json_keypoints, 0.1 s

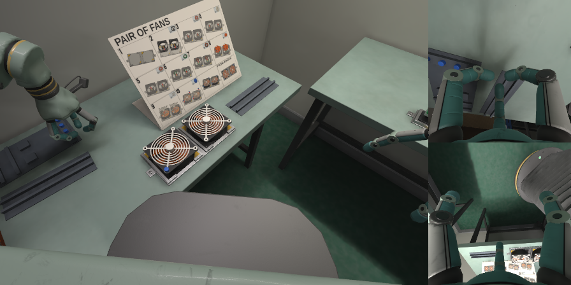R 297 -355 195, 0 0 -100, -24 97 0, 142, tips 0 -82 147, 71 41 147, -71 41 147. L 436 434 71, 0 -1 -100, 14 -99 1, 21, tips 0 18 132, 16 -9 133, -16 -9 132. Base. Camera 96 6 543, 57 5 -82, 8 -100 0
{"right": {"points": [297.0, -355.3, 315.3, 316.5, -434.1, 195.3, 278.2, -276.6, 195.2], "thumb": [0.0, -81.8, 146.7], "index": [70.7, 40.8, 146.7], "middle": [-70.7, 40.8, 146.7]}, "left": {"points": [436.9, 435.0, 190.9, 439.2, 413.6, 71.2, 433.6, 453.7, 70.8], "thumb": [0.0, 18.0, 132.2], "index": [15.9, -9.4, 132.8], "middle": [-15.6, -9.5, 132.4]}, "base": [0.0, 0.0, 0.000]}

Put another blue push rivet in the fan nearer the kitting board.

{"right": {"points": [296.8, -355.0, 315.4, 316.3, -433.9, 195.5, 278.0, -276.4, 195.2]}, "left": {"points": [458.8, 500.8, 187.6, 458.1, 480.6, 67.7, 459.7, 520.8, 67.6], "thumb": [0.0, 17.2, 132.2], "index": [16.0, -9.4, 132.7], "middle": [-14.8, -8.7, 132.5]}, "base": [0.0, 0.1, 0.000]}
